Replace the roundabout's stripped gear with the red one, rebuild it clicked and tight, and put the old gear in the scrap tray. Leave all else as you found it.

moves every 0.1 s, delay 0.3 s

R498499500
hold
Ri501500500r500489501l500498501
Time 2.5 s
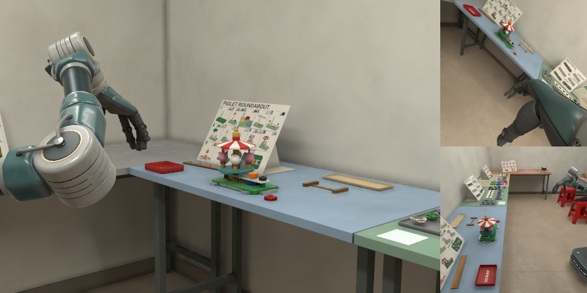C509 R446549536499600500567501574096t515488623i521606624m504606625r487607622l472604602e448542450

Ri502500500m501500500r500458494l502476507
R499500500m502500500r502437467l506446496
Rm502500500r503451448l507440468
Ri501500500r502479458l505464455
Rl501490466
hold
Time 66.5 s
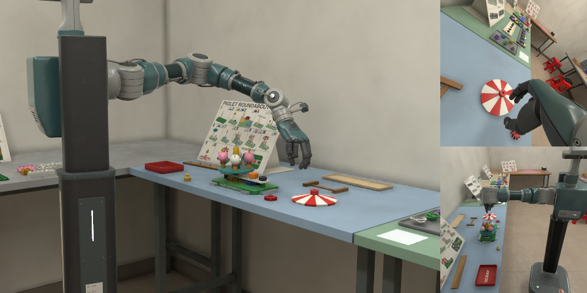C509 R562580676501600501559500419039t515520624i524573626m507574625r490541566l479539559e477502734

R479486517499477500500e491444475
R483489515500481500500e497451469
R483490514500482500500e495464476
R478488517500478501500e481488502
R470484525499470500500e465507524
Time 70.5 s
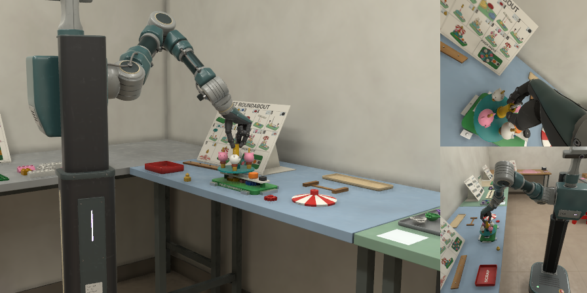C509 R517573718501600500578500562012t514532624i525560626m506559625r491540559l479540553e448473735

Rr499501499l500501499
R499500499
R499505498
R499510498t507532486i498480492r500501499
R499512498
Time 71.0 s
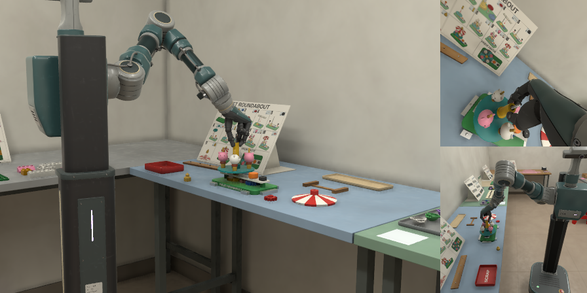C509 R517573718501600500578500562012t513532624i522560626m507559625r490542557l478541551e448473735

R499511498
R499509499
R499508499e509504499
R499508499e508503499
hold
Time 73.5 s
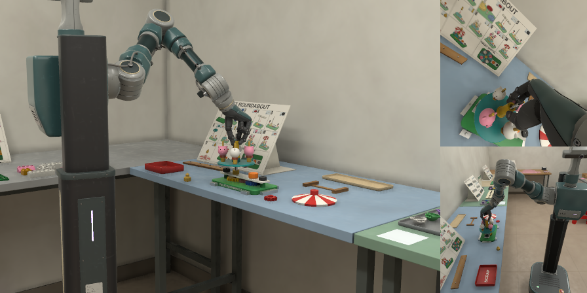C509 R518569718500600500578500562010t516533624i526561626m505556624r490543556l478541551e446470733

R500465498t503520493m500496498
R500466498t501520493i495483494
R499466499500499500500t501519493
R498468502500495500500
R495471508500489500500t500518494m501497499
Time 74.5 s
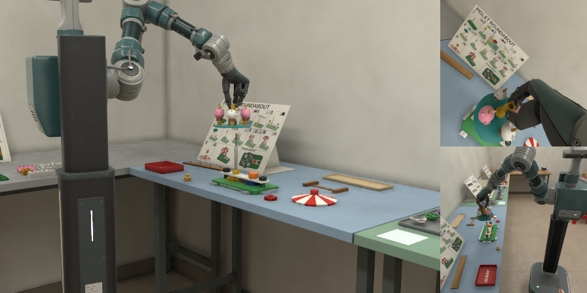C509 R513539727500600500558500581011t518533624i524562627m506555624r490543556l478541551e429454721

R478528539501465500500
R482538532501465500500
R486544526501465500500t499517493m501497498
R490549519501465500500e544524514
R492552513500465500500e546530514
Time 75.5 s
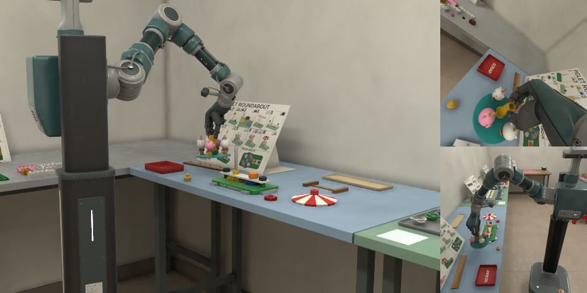C509 R497577757501600500439501579011t515534623i524562627m506557624r490543556l478541551e457472731

R499521498
R499511499
hold
Rt502518494i498485495
hold
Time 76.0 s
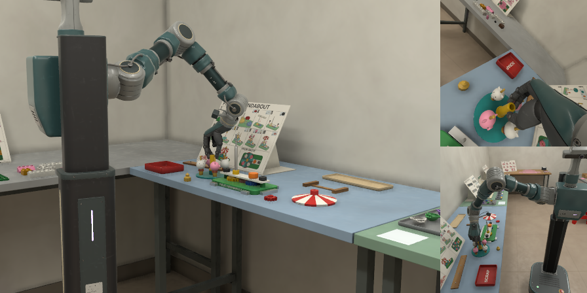C509 R497591757500600500425500566011t513533624i524560626m506557624r490543556l478541551e465482734

Rt501514495i497489496m500497499
Rt500505499i498497499m500499500
Rt500499500i499501500m500501500
Rt500499500i499502500m500502500
Rt500499500i499502500m500503500
Rt500498500i499502500m500503501
Rt501495500i500506500m500507501r500499501l500499501
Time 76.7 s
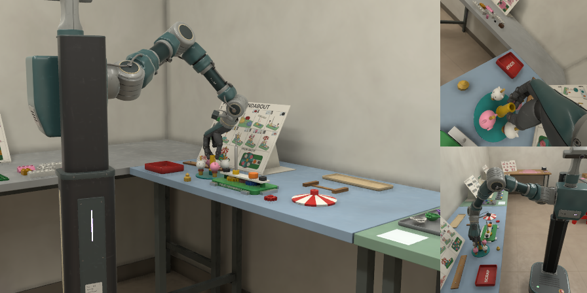C509 R497592757500600500425500566014t513531624i524562627m506558623r490543556l478541551e465482734

Rt501490500i500511499m500512501r500497503l500499504
Rt502486500i500514499m500516501r500498506l500499503
Rm500512500l501499506
Rm500507500r500500503
Rr500500502l501499504
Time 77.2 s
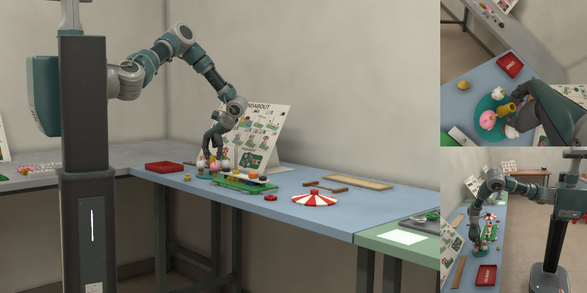C509 R497592757500600500425500566037t514521624i524574626m506572625r490540560l478540554e465482734

Rr500500502
Rr500500502l500500501
Rr500500502
Rr500500502
R500497499
R500487499
R500476498500502500500
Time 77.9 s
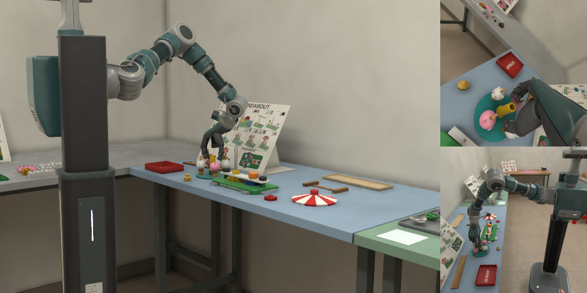C509 R497592757500600500425500566049t515514624i524579626m506578625r490540565l479539560e465482734

R506472497500510500500
R516474495501519500500
R531480489501530500500e508490490
R543487484500538500500e514494490
R547494477500541501500
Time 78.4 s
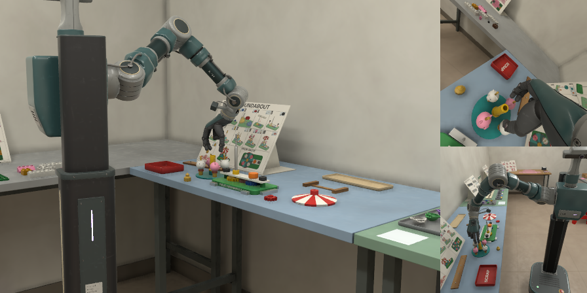C509 R500581756500600500435500576049t515514624i524579626m506578625r490540566l479539560e461476732

R546499471500542500500
R541503465500542500500
R535505460500542500500
R529507454500542499500e510502495
R523509451500543499500e508502496
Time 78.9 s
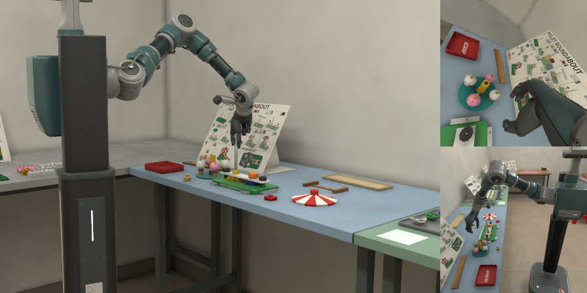C509 R523578744500600500503500600049t515514624i524579626m506578625r490540566l479539560e468474728

R514511448500543500500e506504498
R507512446500542500500e505506501
R500513446500542500500e503507503
R495514449499540500500e502508504
R492515460499533500500
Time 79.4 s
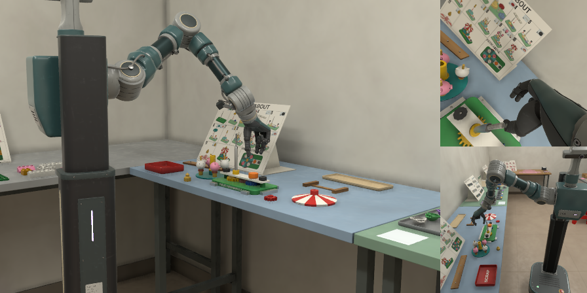C509 R534583718500600501572499569049t515514624i524579626m506578625r490540566l479539560e471475726

R493513472499524500500
R495509485499513500500
R497503494499505500500
hold
hold
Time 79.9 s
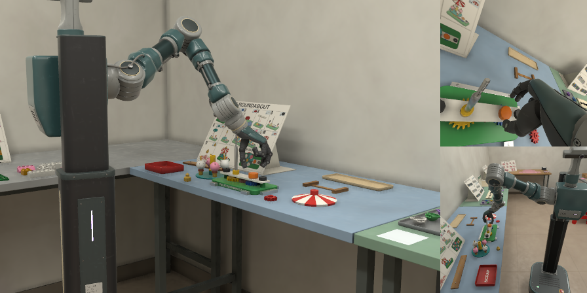C509 R532589700500600501597499524049t515514624i524579626m506578625r490540566l479539560e471479729

R500507500t500503500i500497500m500498500
R500515500t500505500i500495500m500495500
R499518500t500505500i500495500
R499515500t500505500i500495500m501496500
R499509499t500504500i500494500m501496500
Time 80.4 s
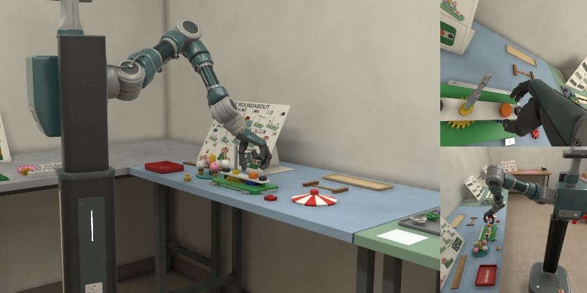C509 R532593700500600500597500523044t515517624i524576626m506576625r490540566l479539560e472482729

Rt500504500i500495500m500496500
Rt500504500i500494500m500495500
Rt500504500i500494500m500496500
Rt500504500i500499500m500496500
Rt500506499i499496499m500498500
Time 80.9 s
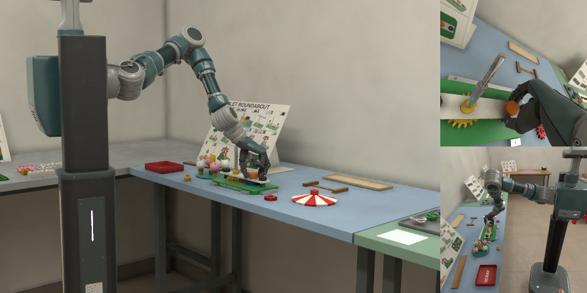C509 R532597700500600500597500523031t515523624i524569626m506569625r490540566l479539560e474485730

Rt501518495i498489497m499492497r500501498l500500498
Rt503529490i498483495m499487495r500500497l501500497
R499498499t502523493i498486496m500489496r500500497
R499494499t503523493i498485496m500489496r500500497l501501497
R499485499r500500497e497487495
R499479499r500500497l500500498
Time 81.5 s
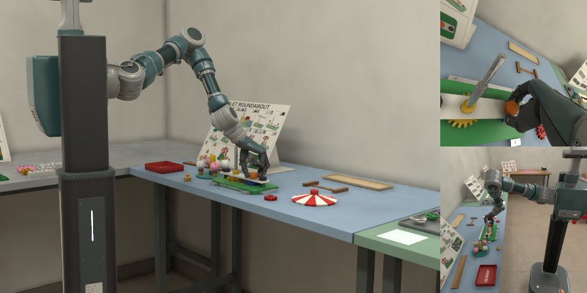C509 R531597700500600500597500523025t515527624i524567626m506567625r490540564l479539557e474485730

R499484499r500500497l500500498
hold
Rr500501497l500501498
hold
R499498498501502500500
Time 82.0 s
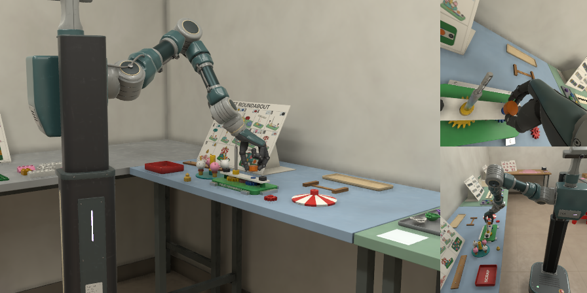C509 R531590700500600500597500523025t515526624i524567626m506566625r490540559l479540554e472479729

R500495495501512500500r499501499l500501499
R502492491500525500500
R504493485500537500500
R504496480500546501500t503525491i498485495m500488495r500501499
R503499476500551501500t503529490i498483495m500487495
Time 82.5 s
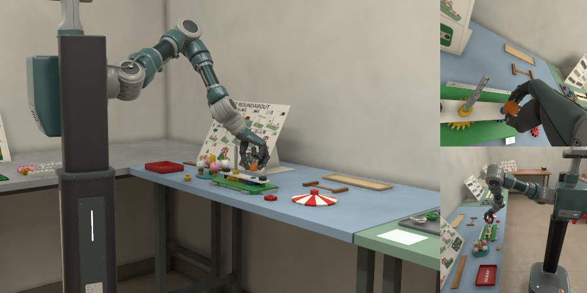C509 R532589699500600500599500511025t515526624i524567626m506566625r490541557l478541552e469477729

R501501475500552500500t504532488i497481494m499485494r500501499
R498503474500551500500t504533487i497481493
R497504475500551501500e515511498
R495506476500552501500
R494508477500552501500
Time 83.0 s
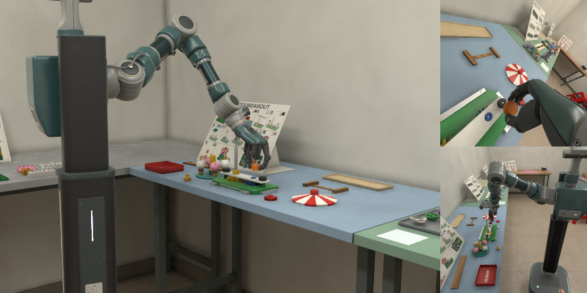C509 R533588688501600500573500432025t515526624i524566626m506566625r490543556l478542551e469476728

R492509477500551501500
R491510478501551501500
R490513481501551501500
R490515483500550501500
R491517487500548501500
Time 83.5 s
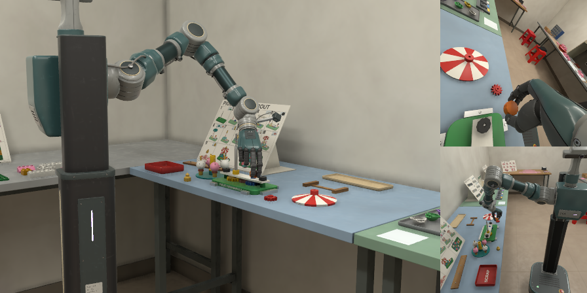C509 R530592677500600500488500401024t514527624i524566626m506566625r490543556l478542551e481484725

R493518491501543500500
R496516495501530500500
R498513498500517500500
R499514500500507500500
R499516500t504526491i497484495m500489495l500500499
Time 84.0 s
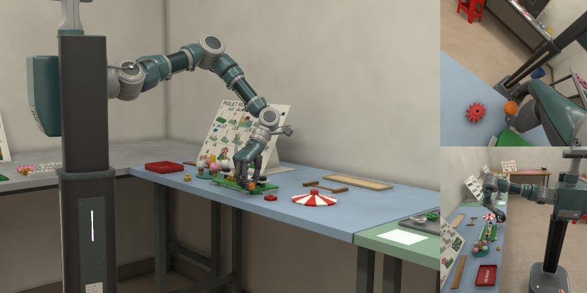C509 R526601670501600500417501444024t514527624i524566626m506566625r490543556l478542551e495496716

R499511499t504523492i497486495m500490496
hold
Rt504526491i498485495
Rt504530490i498484495m500488496
Rt503524492i498487496m500490496
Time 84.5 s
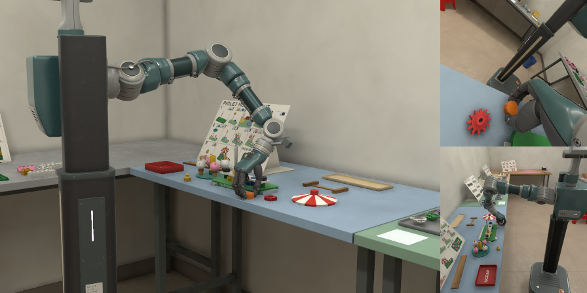C509 R526607670500600500412500452025t515526624i524566625m506566625r490543556l478542550e498500714

Rt501508498i499496499m500497499
Rt500499500i500501500m500501500
Rt500499500i500501500m500501500
Rt500498500i500502500m500502500
Rt500498500i500503500m500502500
Rt500495500i500506500m500506500r500499502l500499501
Rt501494500i500510500m500507500l500499503
Ri500511500r500500505l501497504
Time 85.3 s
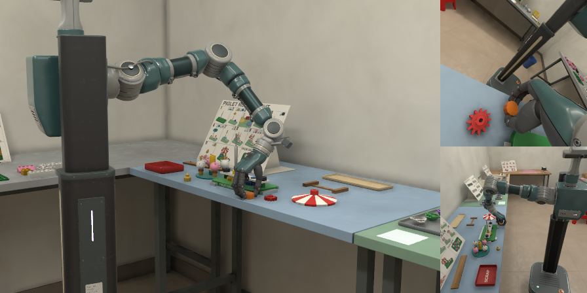C509 R526607670500600500412500452030t515523624i524568625m506568625r490543556l478542550e498500714

Rt500498500i500509500r500499504l501499505
Rr500499507
Rt500501500m501502501l500500502
R499497499i500502501r500499503l500500502
R499488500t500502500i500502501m501501501r500500502l501499503
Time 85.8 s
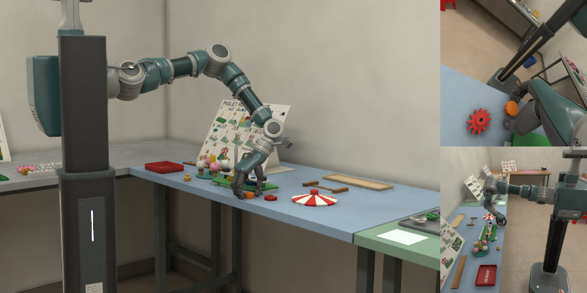C509 R526607670500600500412500452045t515517624i524579625m506575625r490541562l478540556e498500714

R499480500500501500500t500507499i500497500m500497499r500499500l501500502
R498480501500506500500t501512498i500493499m499494498r500500497l501501498
R498486501501514500500t500498500i500496500m500501500r500500501l500500501
R496489506501529500500m500503501r500500501
R494489512500543500500r500500502l500500502
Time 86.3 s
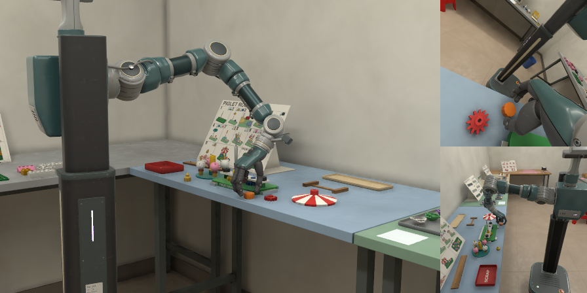C509 R526602670500600500411500454040t515522624i524579625m507574625r490540565l479539559e496497716

R493489516500551501500
R493489518501555501500
R495490519501556500500
R498490520501556500500
R502490520501556500500
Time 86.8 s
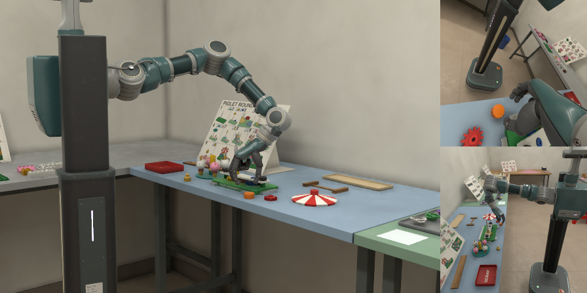C509 R524596676500600499402500519043t515518624i524576626m506576625r490540566l479539560e498498713

R506490519501556500500
R510491516501556500500
R513492514501556500500
R516494511501556500500
R518495509501556500500
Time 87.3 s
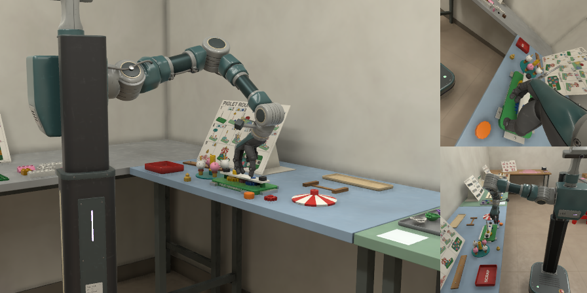C509 R525591686500600500465501594043t515518624i524576626m506576625r490540566l479539560e496493714

R520498506501556500500
R519500504500554500500
R515503501500546500500
R509505500500534500500
R503504499499519500500
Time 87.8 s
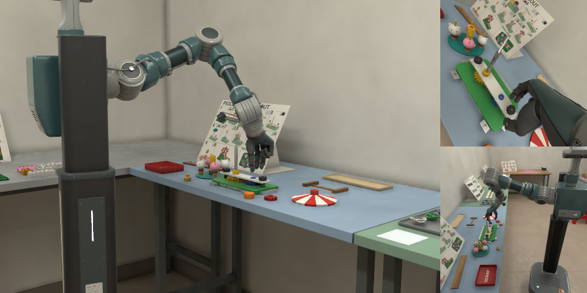C509 R535589691500600501561499579043t515518624i524576626m506576625r490540566l479539560e489484717

hold
hold
R499500500
R499501500t500503501i500497500m500497500
R500507500t500505501i500495500m500495500
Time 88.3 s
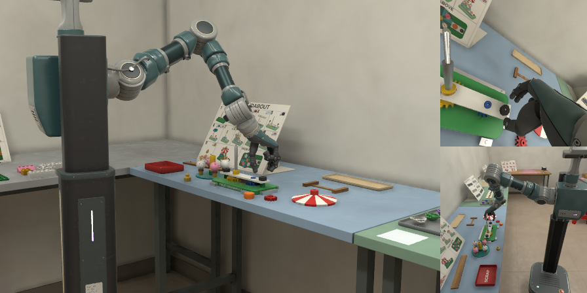C509 R539590691500600500588500548043t515518624i524576626m506576625r490540566l479539560e486481718

R500513500t500505500i500495500m500495500
R500516500t500506500i500494500m500495500
R499514500t500505500i500494500m500495500
R499508499t500505500i500494500m500495500
Rt500505500i500494500m500495500
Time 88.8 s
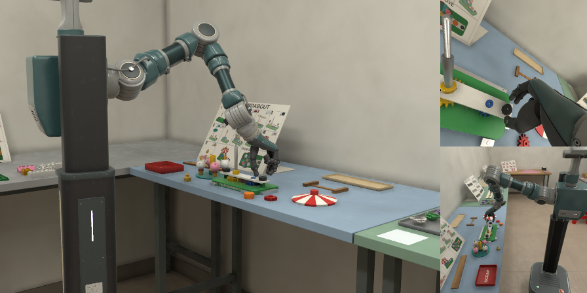C509 R539595692500600500588500548031t515524625i524570626m506570625r490540566l479539560e488484718

Rt500505500i500494500m500495500
Rt500500499i500499500m500495500
Rt500503499i500497499m500499499
Rt501512497i499493498m500496498r500500499l500500499
R498500499500497500500t502520495i498489497m500493497r500500497l500500497
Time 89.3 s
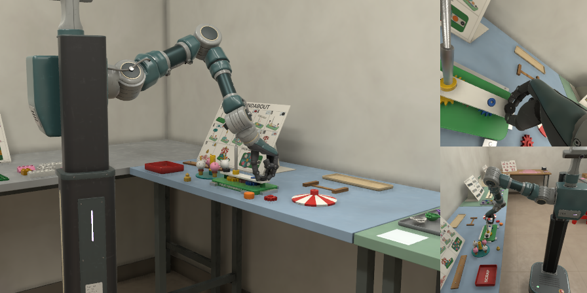C509 R539597691500600500588500548022t515527625i524565626m506563626r490540566l479539560e489485717

R499500500500493500500l501500497
R499500500500485500500t501517495r500500497
R499500500500476500500m499493497r500500497l501501498
R500500500500462499500r500500497l500500498
R500500500500449499500r500500497l500500498
R500500499500443500500t501518494i499488496r500500497l500500498
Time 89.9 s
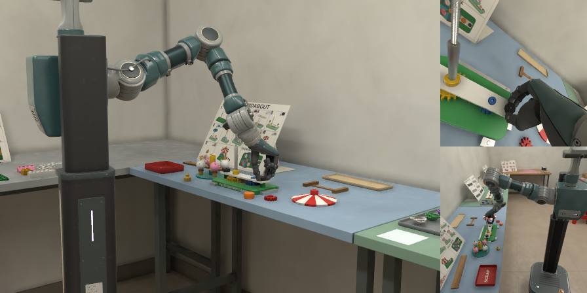C509 R539597691500600500579500561019t516530625i524564626m506562625r490540563l479540557e491488716

R500500499500443500500t501521493i499487496m500492497l500501498
R499500499500443500500t501523492i498486495m500491496r500501498l500501498
R499500499500442500500l500501498
R499500499499442499500t502523492m500490496r500501498
R500500499499443499500r499501499l500501499
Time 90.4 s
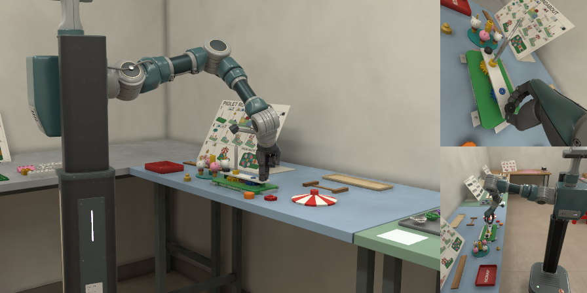C509 R539597692500600500498500600018t515530624i525564626m506562625r490540558l479540553e499500712

R500500499500443500500
R500500499500443500500r500502499
R500500499499443499500
R500500500499442498500
R500500500499442499500
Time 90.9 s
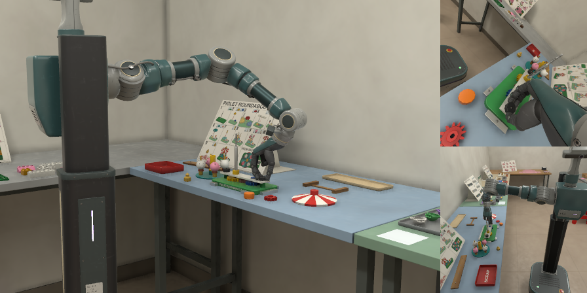C509 R539597692500600501412499547018t515530624i524564626m506562625r490541557l478542551e501504710

R500500499499443499500e488486512
R500500499500443499500
R500500500500442499500
R500500500499442498500
R500500500499442498500
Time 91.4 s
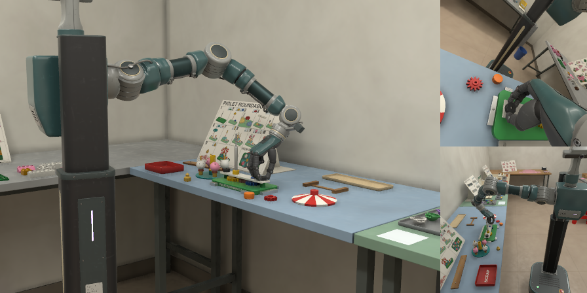C509 R539597692500600501421500439018t514530624i524563626m506562625r490543556l478542551e494497717

R501500500500442499500
R501500500500443499500
R500500500500443499500
R500499500500442499500
R500499500500442499500
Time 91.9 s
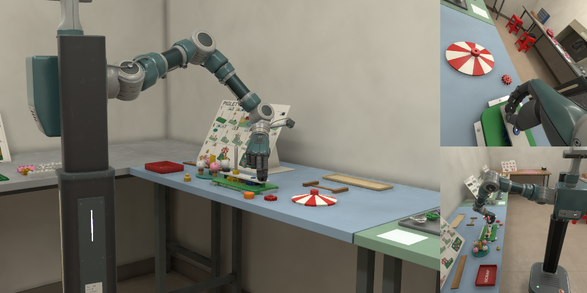C509 R539597692500600500505500400018t514530624i524563625m506562625r490543556l478542551e480486727

R500500500500443498500t504524492
R499500500500443499500
R499500500501443499500
R499500500501443499500e519527498
R499500500501443499500
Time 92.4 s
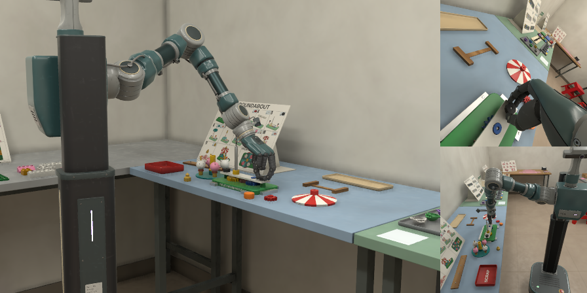C509 R539597691500600499589500455018t515530625i524563625m506562625r490543556l478542551e473487732

R499500500501443500500
R499500500501447500500
R498500500501466500500
R498500500501487500500
R498500501501498500500
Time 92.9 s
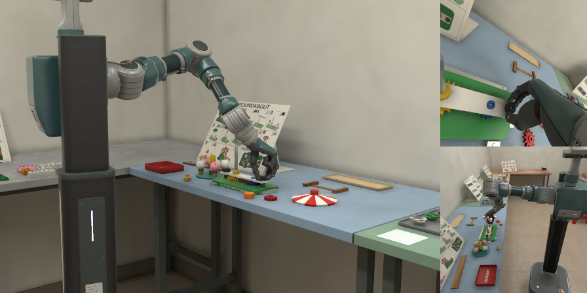C509 R539597691500600499584500554018t516530625i524564626m506562625r490543556l478542551e485501728

hold
Rt502517495i498489497m500492497
R498500501501502500500t501506499i499496499m500497499
R499500500501503500500t500499500i500501500m500501500
R499501500500507500500t500499500i500501500m500501500
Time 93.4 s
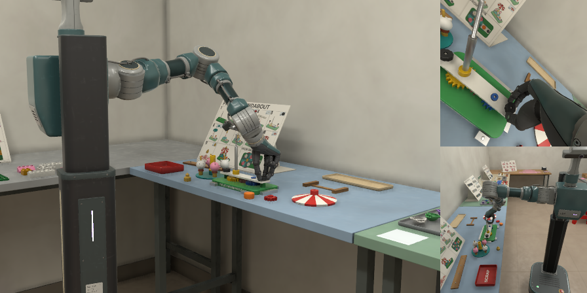C509 R539597691500600500571500571018t516530625i524564626m506562625r490543556l478542551e487502727

R499501501500514500500t500498500i500501500m500501500
R499500501501532500500t500498500i500502500m500502500
R500500501501549500500t500495500i500505500m500505500r500499501l500499501e476477512
R500500501500558501500t500494499i499506499m500507499r500499502l500500503
R500499501500561501500t500496499i499503499m500507499r500498506l500499504
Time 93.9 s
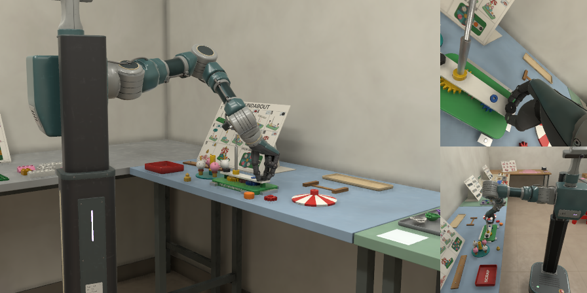C509 R539597691500600500590500544025t515527625i525567626m506566626r490543556l478542551e483500729

R500499500500561500500t500499500m501505500r500499504
R500499500500561499500i500499500m501500500r500497504l501498505
R500499500500561500500r500498503l501498503
R499499500501561500500r500499503l501499503e514492487
R499499500501561500500
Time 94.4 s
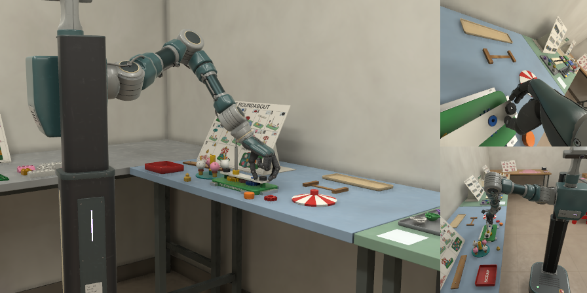C509 R539597691500600500588500452035t515522624i524571625m507573625r490540562l478540556e473486731

R498500501501561501500
R498500501501561501500r500501501l500500501
R498500500501560501500
R498500500501560501500r500501501
R498499500501561501500
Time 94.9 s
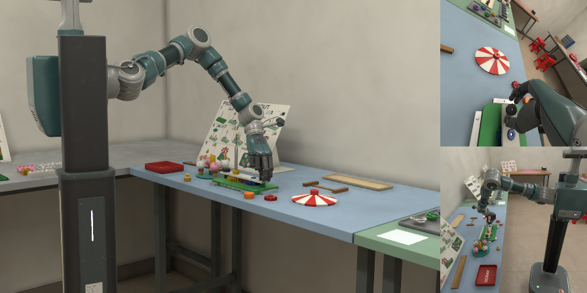C509 R540597692501600500499500400033t515523625i524571625m507572625r491539565l479539559e482487725

R498499500502561501500
R498499501502560501500
R498500501502560501500
R498500501502560501500
R498499501502560501500
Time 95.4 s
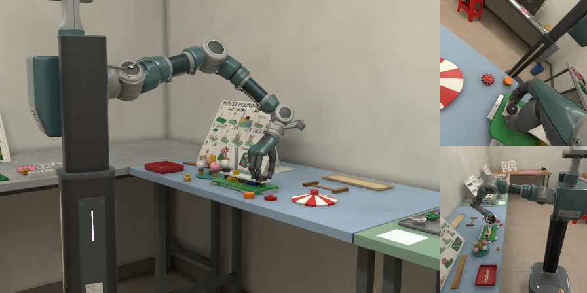C509 R540597691501600499412501453033t515523625i524571625m507572625r491540566l479539560e496498716

R497499502502560501500m499499501
R498499502502560501500
R498499501502560501500
R498499501502560500500
R499499502502560500500
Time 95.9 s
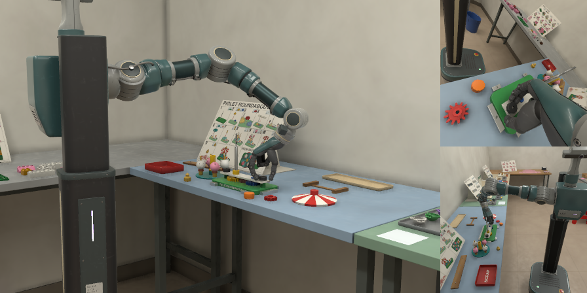C509 R540597691501600499417501555033t515523625i524571625m506571625r491540566l479539560e501504710

R499499501501559500500
R498499501501559500500
R498499501501559500500
R498499501501558500500
R498499501500558500500
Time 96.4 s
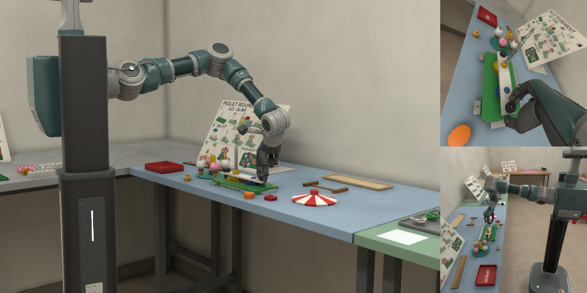C509 R539597691500600500510500599033t515523625i524571625m506571626r491540566l479539560e498497712

R498499500500554500500
R498499500500534500500
R498500501500513500500
R500500501
hold
